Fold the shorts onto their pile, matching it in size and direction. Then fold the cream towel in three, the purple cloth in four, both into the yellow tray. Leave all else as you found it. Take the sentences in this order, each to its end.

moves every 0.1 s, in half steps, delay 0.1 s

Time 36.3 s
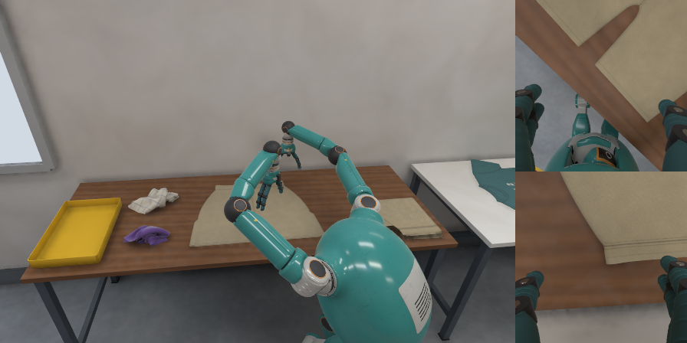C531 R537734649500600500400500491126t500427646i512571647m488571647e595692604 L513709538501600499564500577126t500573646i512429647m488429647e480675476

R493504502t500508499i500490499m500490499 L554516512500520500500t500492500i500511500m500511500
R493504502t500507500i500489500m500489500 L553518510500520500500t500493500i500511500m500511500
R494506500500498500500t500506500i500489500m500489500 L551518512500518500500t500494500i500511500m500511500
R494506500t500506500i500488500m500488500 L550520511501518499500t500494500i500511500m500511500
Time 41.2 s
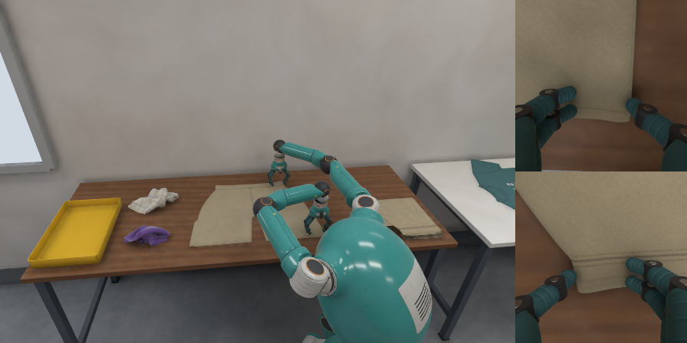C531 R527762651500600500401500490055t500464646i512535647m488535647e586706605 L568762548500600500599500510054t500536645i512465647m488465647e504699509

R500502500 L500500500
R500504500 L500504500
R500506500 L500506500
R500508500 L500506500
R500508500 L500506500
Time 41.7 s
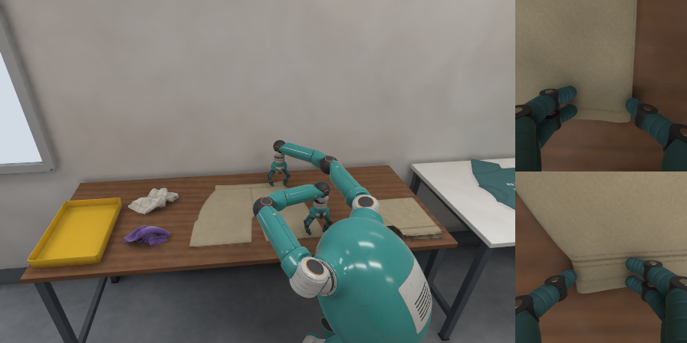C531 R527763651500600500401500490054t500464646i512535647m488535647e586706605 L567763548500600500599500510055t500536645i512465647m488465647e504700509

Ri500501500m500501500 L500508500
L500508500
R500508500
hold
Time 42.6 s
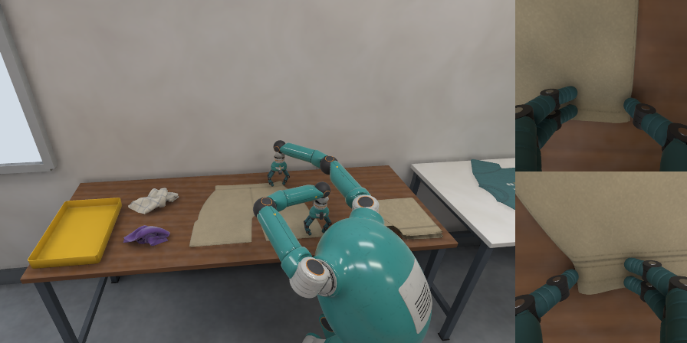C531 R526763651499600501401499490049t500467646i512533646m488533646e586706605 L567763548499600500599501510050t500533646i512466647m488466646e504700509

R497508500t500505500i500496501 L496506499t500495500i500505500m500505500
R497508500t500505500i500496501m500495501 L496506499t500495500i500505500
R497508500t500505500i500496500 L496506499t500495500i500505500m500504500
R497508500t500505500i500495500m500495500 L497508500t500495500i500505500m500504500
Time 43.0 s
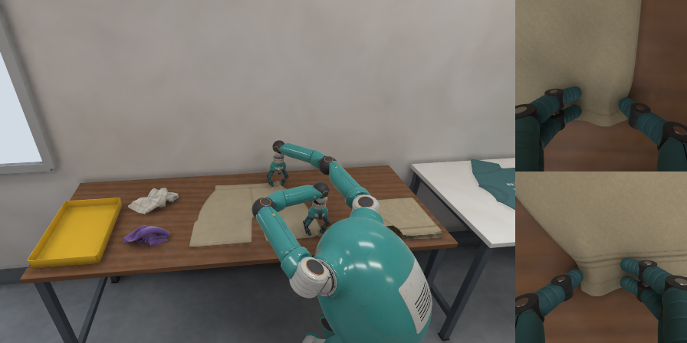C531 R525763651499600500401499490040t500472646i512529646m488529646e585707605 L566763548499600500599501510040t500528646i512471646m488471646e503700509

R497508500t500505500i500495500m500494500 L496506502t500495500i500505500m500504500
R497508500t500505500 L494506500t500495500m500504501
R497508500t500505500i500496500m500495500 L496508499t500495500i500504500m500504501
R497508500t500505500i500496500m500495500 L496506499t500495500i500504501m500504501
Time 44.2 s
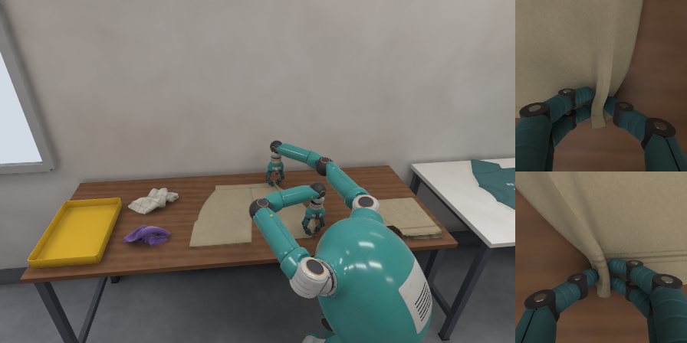C531 R522763650499600501401499490009t500489646i512515646m488515646e581707603 L563763548500600500599500510009t500510646i512484647m488484646e500700507

Rt500506499i500495500m500495500 Lt500494499i500506500m500505500
Rt500506499m500495500 L497506500t500499499i500506500m500505500
Rt500501499i500495500m500494500 L497506500500500500500t500497499i500502500m500501500
Ri500494500m500499499 L500508500t500487494i500509496m500508497
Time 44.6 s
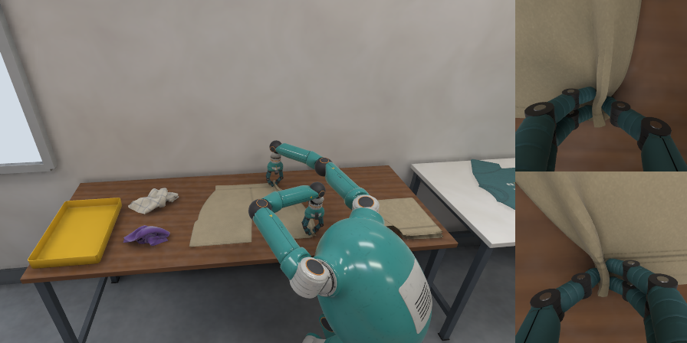C531 R521763650499600501401499490004t500492646i512513647m488513647e580707603 L562763548500600500599500510005t500509647i512487648m488486647e500700507

R501510501t500508497i500496498m500495498 Lt500478489i500516493m500515494
Rt500518492i500489495m500488495 L500506500t500471483i500521490m500521490
Rt500526485i500482491m500481491 Lt500475484
R501508501t500528483i500479490m500478490 Lt500478486
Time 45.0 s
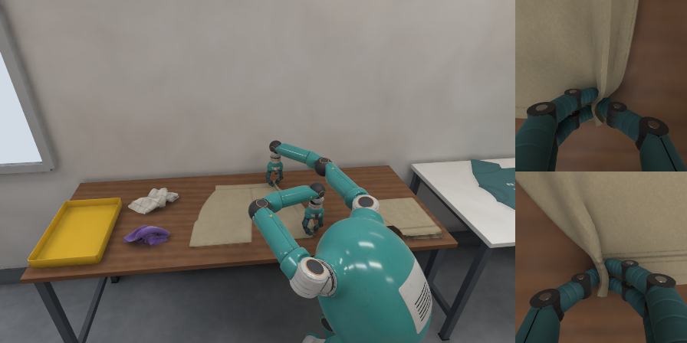C531 R521763650499600501401499490002t500492646i512512647m488512647e579707603 L562763548500600500599500510000t500502644i512489646m488487647e500700507

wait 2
R501494501 L497486500
R501482501 L493466499
R500474500499500499500 L489454498
R499472499 L489454498499500499500
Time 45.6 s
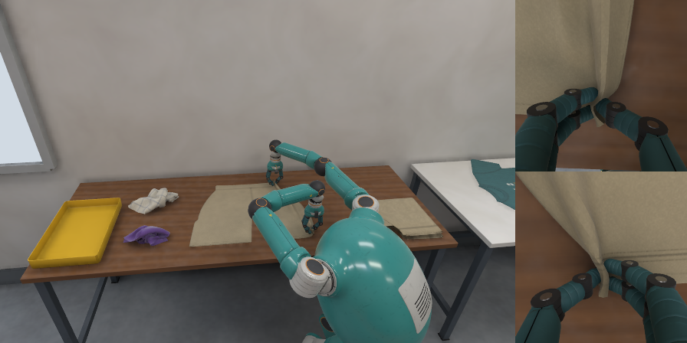C531 R521761650500600500401500490001t500493646i512511646m488512647e579707602 L561760548500600500599500510000t500502644i512489646m488488647e499698506

R499478499 L487458499
R500482500501502499500 L484460499
R500484500503502500500 L483462498
R497486500506500500500 L480462498
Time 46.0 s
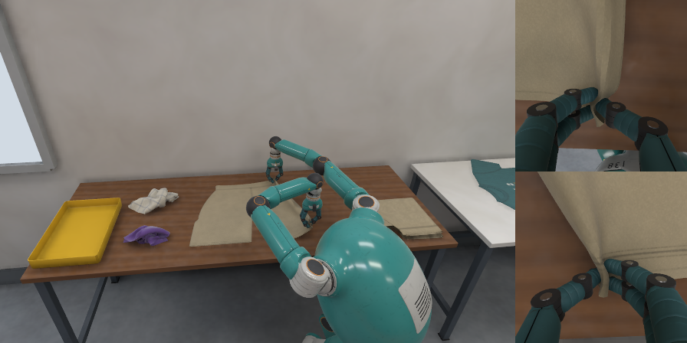C531 R521756650500600500401500490001t500493646i512511646m488512647e577704601 L558750547500600500599500510000t500502644i512489646m488488647e498694504

R497488500506500500500 L477464498
R496488499504500501500 L474466495
R496490499504500501500 L471466496
R496490499506500500500 L470466497
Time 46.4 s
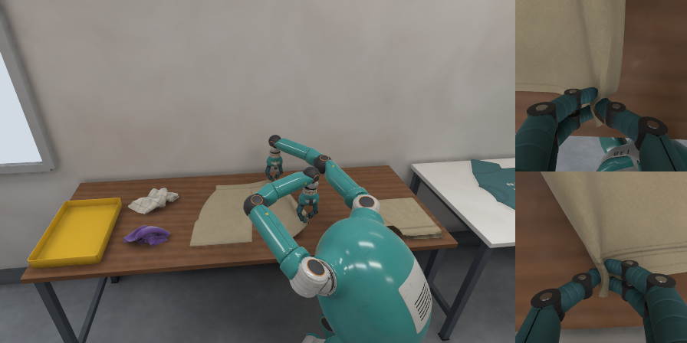C531 R520753650500600504400500490001t500493646i512511646m488512647e579703601 L553742547501600500599499510000t500502644i512489646m488488647e495691501

R494490500506500500500 L467466497
R494490500504500501500 L466470496
R493492499504500501500 L463470496
R493494499506500500500 L462470495
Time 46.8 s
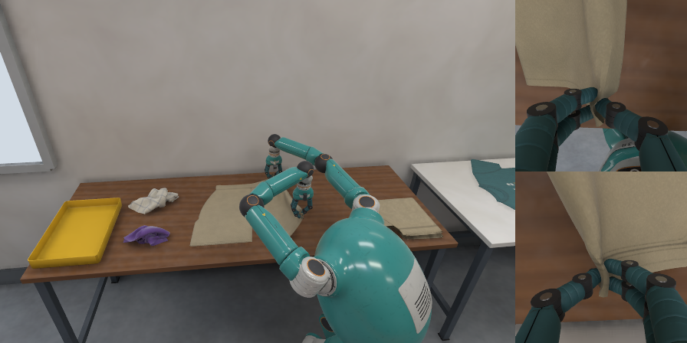C531 R519751650500600507401501490001t500493646i512511646m488512647e579701602 L546735546501600500599499510000t500502644i512489646m488488647e491688497

R493496499506500500500 L459472495
R493496499504500501500 L456476495
R491496498504500501500 L454478493
R490498499506500500500 L456478495
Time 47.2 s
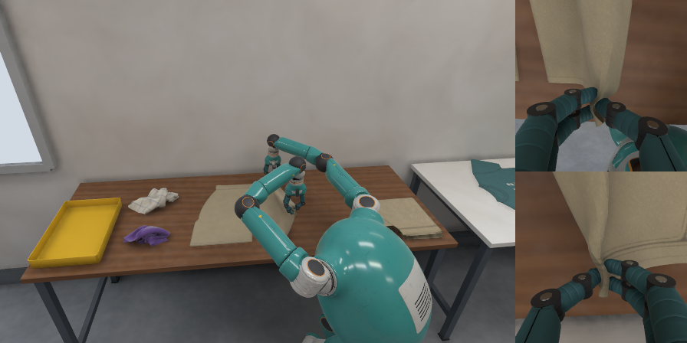C531 R518750650499599511400501490001t500493646i512511646m488512647e580701602 L537729545501600500599499510000t500502644i512489646m488488647e487686492

L473486497
hold
L500500500
hold
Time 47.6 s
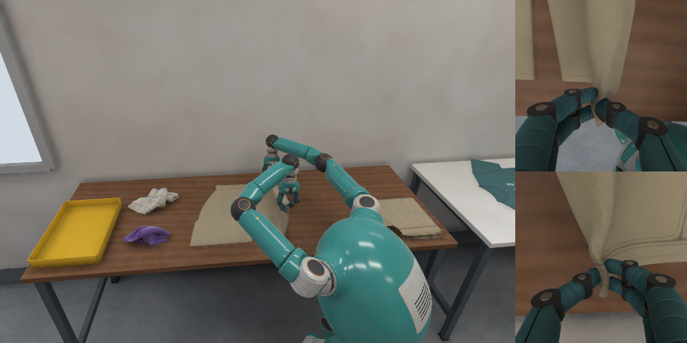C531 R516750650500599514401501490001t500493646i512511646m488512647e579700601 L531726545501600500599499510000t500502644i512489646m488488647e484686489

hold
hold
R500500500
hold
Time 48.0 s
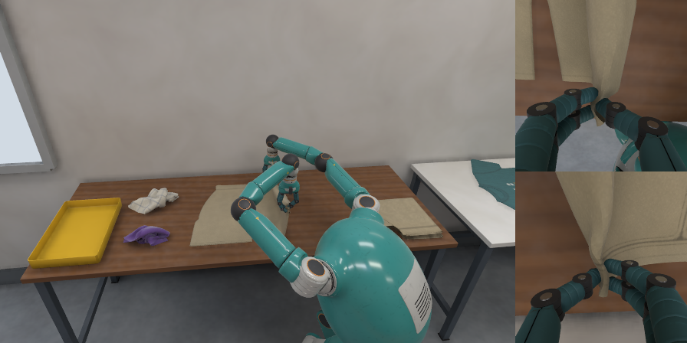C531 R516750650500599514401501490001t500493646i512511646m488512647e579700601 L531726545501600500599500510000t500502644i512489646m488488647e484686489

hold
B503503500
B509509500
B516516500
B522522500
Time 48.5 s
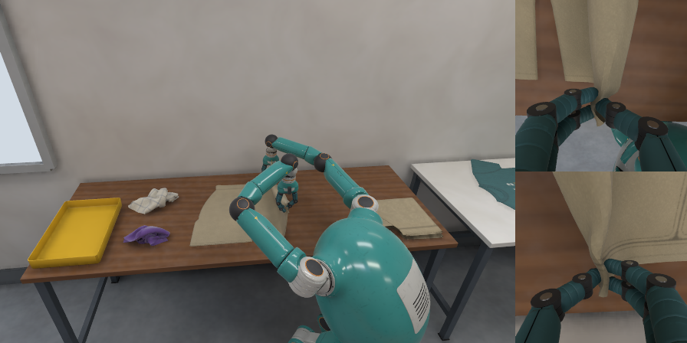C531 R514749649499599514400501490001t500493646i512511646m488512647e577700601 L529726544500600500599500510000t500502644i512489646m488488647e482686489

B527527500
B530530500
B533533500
B534534500
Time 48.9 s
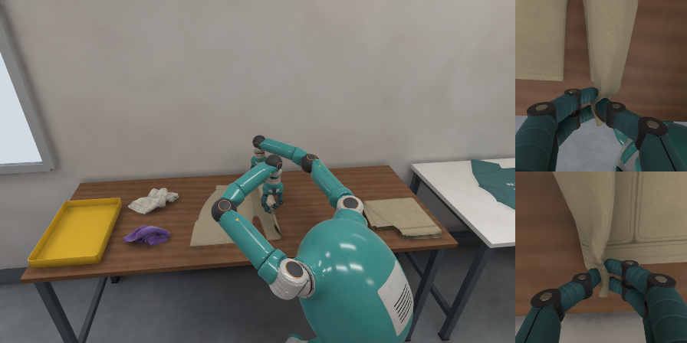C531 R496750647499599514401501490001t500493646i512511646m488512647e562700599 L511726542500600500599500510000t500502644i512489646m488488647e467686487

B533534500
B531532500
B528528500
B524524500
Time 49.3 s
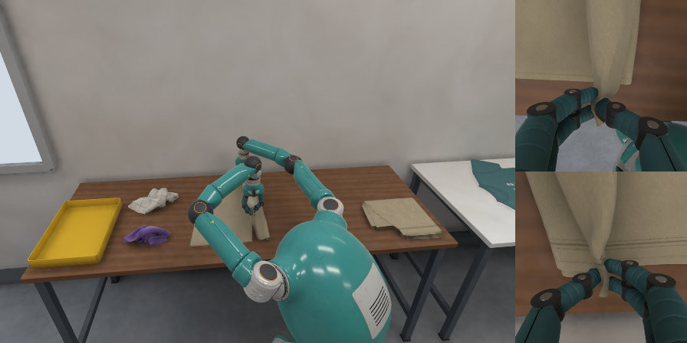C531 R476750645500599514401501490001t500493646i512511646m488512647e541700597 L491726540501600500599499510000t500502644i512489646m488488647e446686485

B519519500
R503498500 B513513500
B506506500
hold
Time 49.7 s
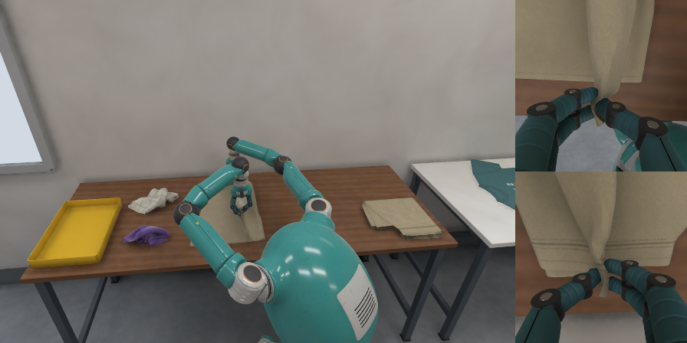C531 R465750644500599514401501490001t500493646i512511646m488512647e529700595 L480726539501600500599499510000t500502644i512489646m488488647e434686483

hold
hold
hold
hold
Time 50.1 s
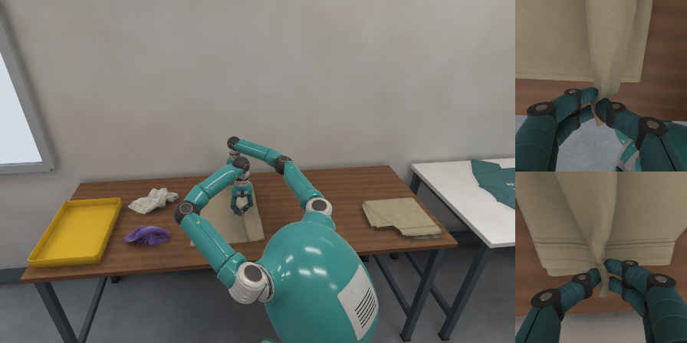C531 R466749644499599514400501490001t500493646i512511646m488512647e529700595 L481726539500600500599500510000t500502644i512489646m488488647e434686483

hold
R500500500501500499500 L484506499501500487500
R497500500503500494500 L467512497503500476500
R496498499503500494500 L459516495504500469500
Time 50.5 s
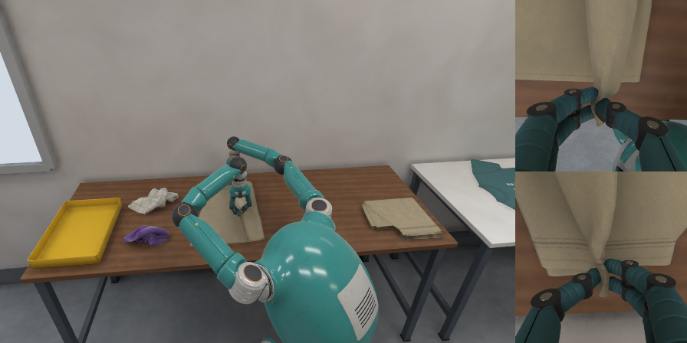C531 R466750644500599514400502490001t500493646i512511646m488512647e528700595 L479727539507600500599493510000t500502644i512489646m488488646e432687482

R496498499503500494500 L462514495504500469500
R499498499503500494500 L464514494503500470500
R497500500503500494500 L463514496503500470500
R497500500503500494500 L460516496504500469500
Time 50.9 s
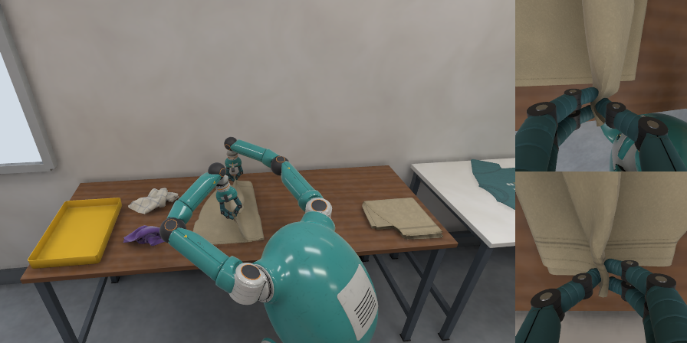C531 R465749644505599516401506490001t500493646i512511646m488512647e525700594 L471730538529596503595471510000t500502644i512489646m488488646e422697474

R496500499503498494500 L462516495504500469500
R496498499503498494500 L464516494503500470500
R499498499503500494500 L463516496503500470500
R499500499503500494500 L463516496503500470500
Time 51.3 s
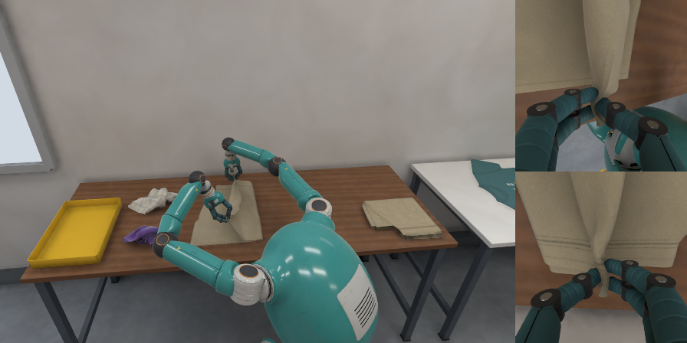C531 R464749644509598518401511489001t500493646i512511646m488511647e521700592 L463733537550586505586449509000t500502644i512489646m488488646e416707467

R497500500504500493500 L463516496503500470500
R497500500504500493500 L463518496504500469500
R497498500504500496500 L463518496504500469500
R497498500504500496500 L463516496503500470500
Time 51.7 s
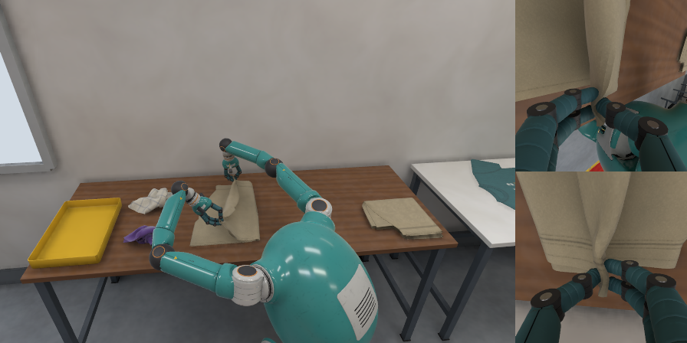C531 R464749644513597520402516490001t500493646i512511646m488511647e518701590 L455737536569572507572431508000t500502644i512489646m488488646e413717462

R496500499503500494500 L464516494503500470500
R497500500503500494500i500480491 L464518494503500470500
R497498500503500494500 L467516497503500473500
L480510498502500483500
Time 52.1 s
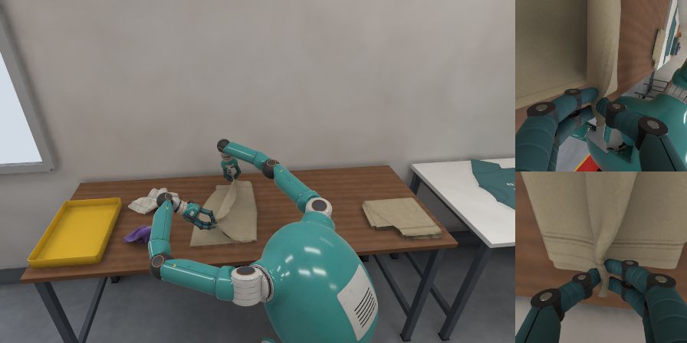C531 R463749644517596522402519490001t500493646i512511646m488511647e514701588 L448740536583555509554416506000t500502644i512489646m488488646e412726459

R500500500
hold
hold
hold
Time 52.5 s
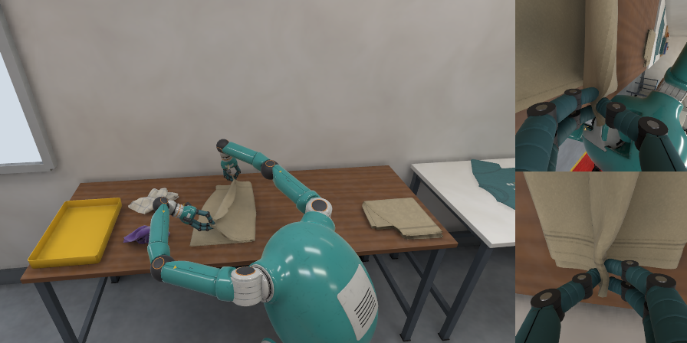C531 R463748643518596522403520490001t500493646i512511646m488511647e513701586 L446741536586550509550413505000t500502644i512489646m488488646e413729459

hold
R504500501 L503498500 B501501500
R507500501 L506498500 B502502500
R507500501 L508500500 B503503500
R510500501 L510502501 B504504500
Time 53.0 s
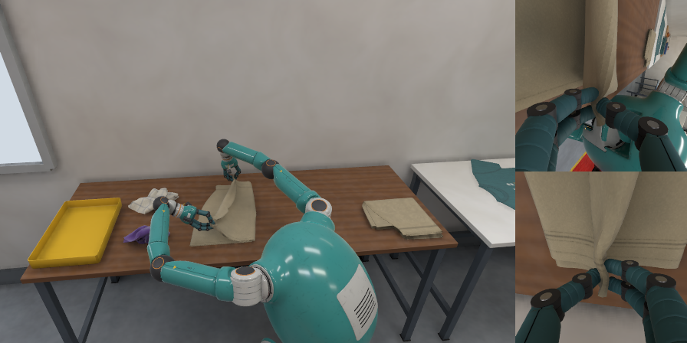C531 R464748644518596523403520490001t500493646i512511646m488511647e514701587 L447740536586550509550414506000t500502644i512489646m488488646e412728459

R514500502 L511500502 B505504500
R514500502 L514500502 B505505500
R516500504 L517500502 B506506500
R520500502 L518500501 B507507500
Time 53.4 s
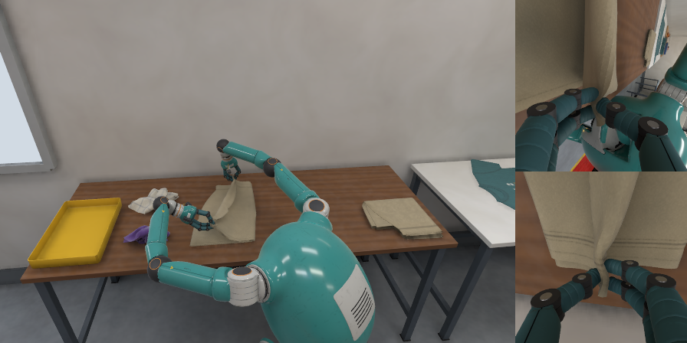C531 R463749644518596523403520490001t500493646i512511646m488511647e516700590 L447741536586550509550414506000t500502644i512489646m488488646e409729459

R521500503 L521500501 B508507500
R523500505 L523500502 B508508500
R524500503 L524498503 B509508500
R526500502 L526498502 B510509500
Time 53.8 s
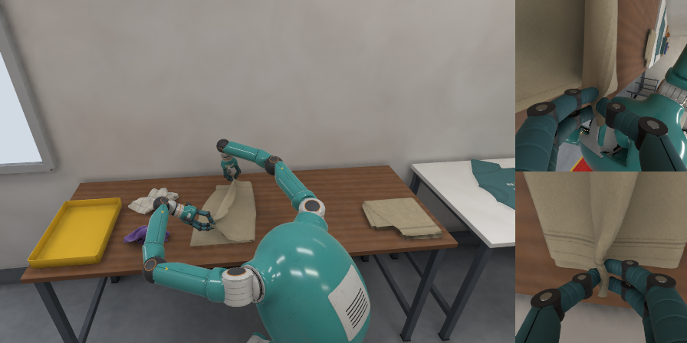C531 R464749644518596523403520490001t500493646i512511646m488511647e518699593 L447741536586550509550414506000t500502644i512489646m488488646e405730459

R527500503 L527500503 B510510500
R530500506 L527502503 B511510500
R531500504 L528500502e500498503 B511510500
R531500504 L531500504e500496503 B511511500
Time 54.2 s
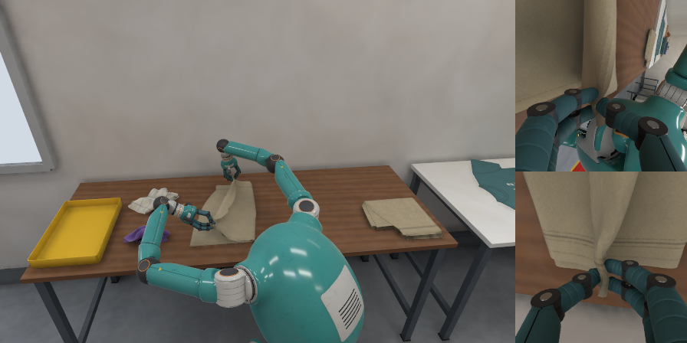C531 R463748644518596523403520490001t500493646i512511646m488511647e519699596 L447741536586550509550414506000t500502644i512489646m488488646e399731459

R533500503 L533500503 B512512500
R533500503 L531500501 B512512500
R533502506 L530500503 B512511500
R533500506e533492506 L534500504 B512511499
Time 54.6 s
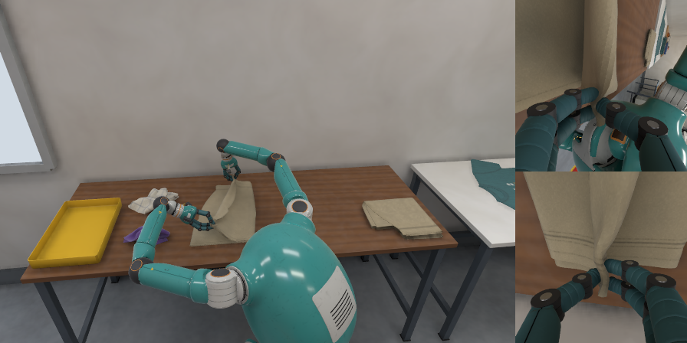C531 R463749644518596523403520490001t500493646i512511646m488511647e520698597 L447741536586550509550414506000t500502644i512489646m488488646e392731459

R534498504e533492506 L534498504 B512512499
R533498503e537494504 L533498503 B512512500
R533500503501498499500 L533500503 B512511500
R533500506 L533500503 B512511500
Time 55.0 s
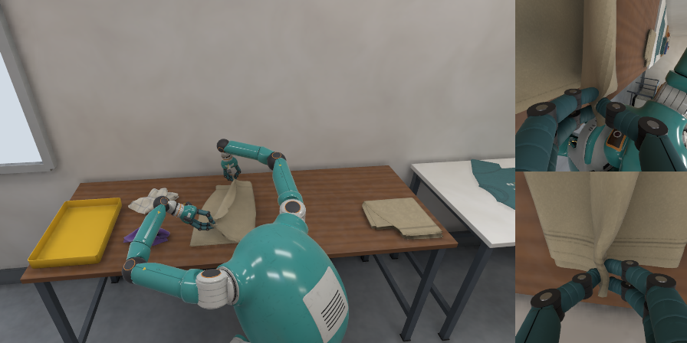C531 R464749644518596522403520491001t500493646i512511646m488511647e521697598 L447740536586550509550414506000t500502644i512489646m488488646e386731460

R534500507500500500500 L533500503 B512511500
R531500504 L530500503 B512511500
R530500503 L530500503 B512511500
R530500503 L530500503 B511511500
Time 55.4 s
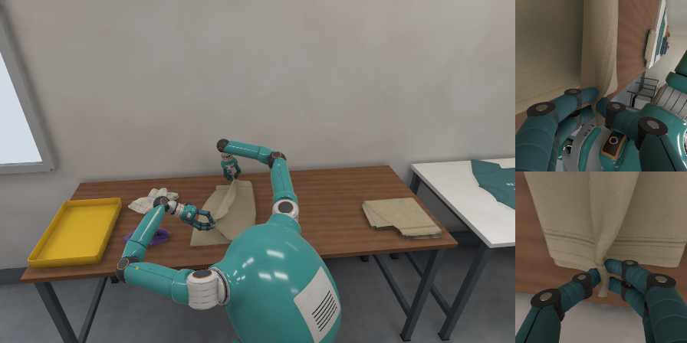C531 R464749644518596523403520490001t500493646i512511646m488511647e521696598 L447741536586550509550414506000t500502644i512489646m488488646e380732461

R529500504 L528500502 B510510500
R527500503 L526498502 B510509500
R527500503 L524498503 B509509500
R524500503 L524500503 B509508500
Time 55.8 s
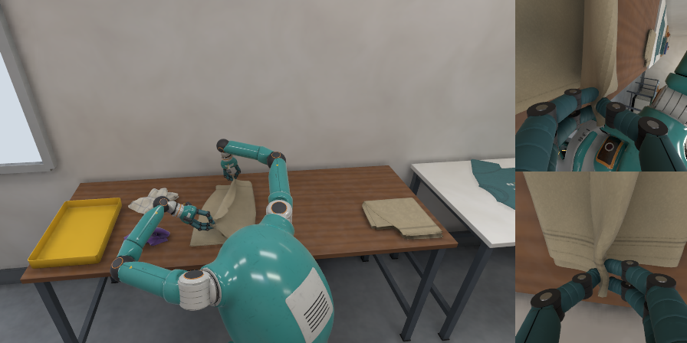C531 R463749644518596523403520490001t500493646i512511646m488511647e520696598 L446740536586550509550414506000t500502644i512489646m488488646e374732463

R523498502 L523500502 B508508500
R520500502 L520500502 B508507500
R519500503 L518500501 B507507500
R516500504 L516500501 B506506500
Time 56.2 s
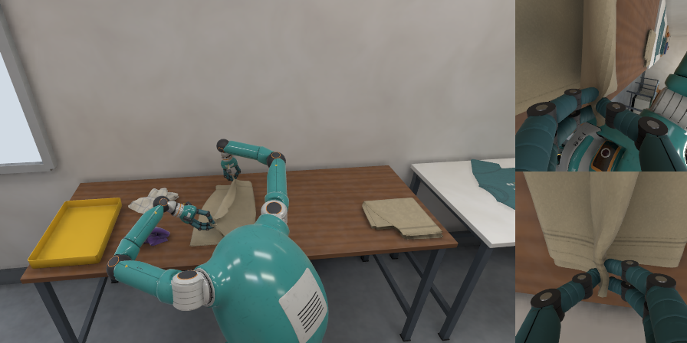C531 R464749644518596523403521490001t500493646i512511646m488511647e520696597 L446741536586550509550414506000t500502644i512489646m488488646e370732464

R514500502 L513500501 B505505500
R513500501 L513500501 B504504500
R509500502 L510500501 B503503500
R507500501 L507498501 B503502500
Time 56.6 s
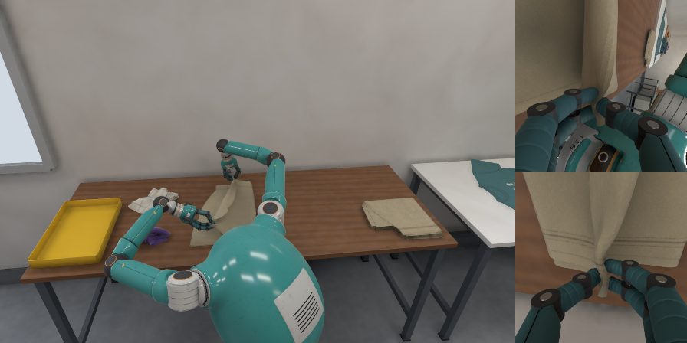C531 R463749644518596523403520490001t500493646i512511646m488511647e520696596 L446741536586550509550414506000t500502644i512489646m488488646e368732465

B502502500
R503500503
L501500499
L501500499
